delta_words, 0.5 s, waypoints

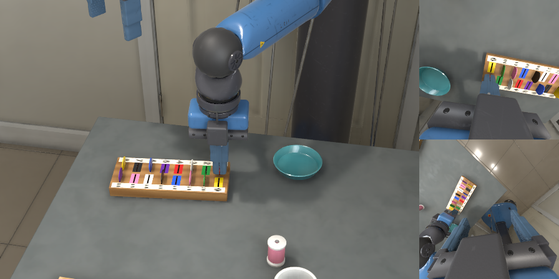R -169 545 987, 0 100 0, -65 0 76, 94. L 1 763 871, 0 100 0, -100 0 8, 0. Camera 800, -1 63 78, 100 2 0

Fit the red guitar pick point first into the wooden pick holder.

L left 6 up 34 away 1 tipaway 0 close 1
